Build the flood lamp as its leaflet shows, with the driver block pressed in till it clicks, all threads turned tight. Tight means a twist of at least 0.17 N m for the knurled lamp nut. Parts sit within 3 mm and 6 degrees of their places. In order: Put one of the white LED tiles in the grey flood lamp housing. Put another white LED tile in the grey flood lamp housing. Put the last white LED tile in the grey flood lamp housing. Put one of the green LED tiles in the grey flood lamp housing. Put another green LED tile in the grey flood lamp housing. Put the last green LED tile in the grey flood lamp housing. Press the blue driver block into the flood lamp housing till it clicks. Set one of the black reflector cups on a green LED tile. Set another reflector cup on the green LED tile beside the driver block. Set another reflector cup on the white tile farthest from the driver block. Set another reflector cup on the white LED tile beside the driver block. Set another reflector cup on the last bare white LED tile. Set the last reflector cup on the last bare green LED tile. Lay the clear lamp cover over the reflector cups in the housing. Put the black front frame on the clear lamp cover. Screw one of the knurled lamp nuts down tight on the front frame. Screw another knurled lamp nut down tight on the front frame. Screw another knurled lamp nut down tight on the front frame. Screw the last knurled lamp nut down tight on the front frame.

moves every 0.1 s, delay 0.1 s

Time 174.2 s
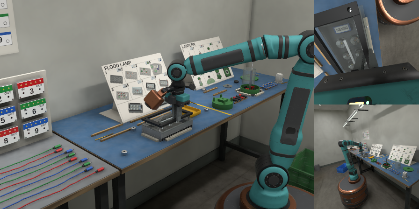C522 R523669629501600499572499431013

R501508500
R501511500
R501512500
R501510500
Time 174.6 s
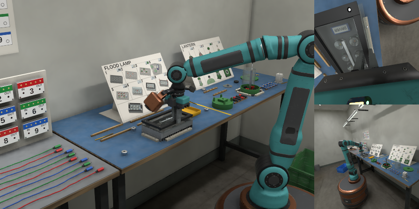C522 R523671629501600499572499431013

hold
hold
hold
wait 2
R501500500500500500513
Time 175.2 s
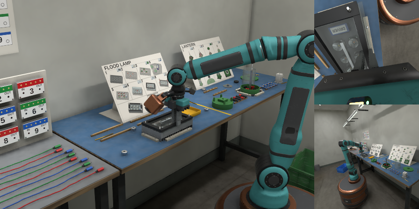C522 R523674629500600499572499431013

hold
hold
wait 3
R501490499
R499481498
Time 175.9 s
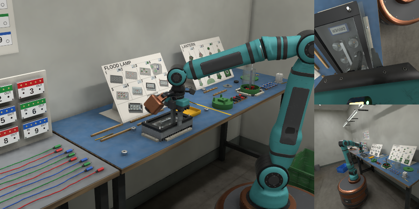C522 R523674629501600499572499431026

R489471489500499501500
R476467478500498501500
R462472465500497500500
R452480456500497500500
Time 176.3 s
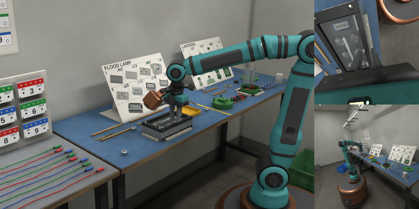C522 R521668627500600499573500431026

R447489451500497500500
R444494448500496500500
R444497448500496500500
R443499447500496501500
